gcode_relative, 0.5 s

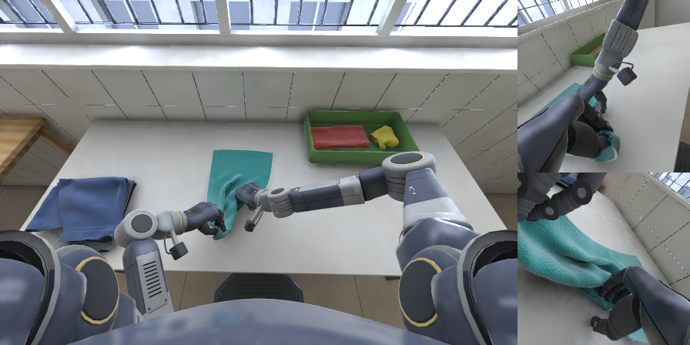R 389 50 798, 7 8 -99, 64 76 11, 33, tips 15 23 125, 21 71 126, 4 71 126, -13 71 121, -27 73 109. L 265 116 898, -14 -32 -94, -78 62 -9, 0, tips 16 -37 125, 21 -50 125, 2 -48 126, -13 -47 122, -27 -49 109. Base. Head 0 58. Camera 101 0 1488, 53 0 -85, 0 -100 0

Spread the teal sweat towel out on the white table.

T1 G91 G1 X2.1 Y1.8 Z-2.2 A0.4 B-0.6 C0.0 S23.4
T1 M100 (thumb) -0.1 5.5 0.0
T1 M100 (index) 0.0 -6.1 -0.2
T1 M100 (middle) 0.6 -5.5 -0.6
T1 M100 (ring) 0.1 -5.6 -0.8
T1 M100 (little) 0.0 -6.0 0.0
T2 G91 G1 X-0.3 Y-0.2 Z0.1
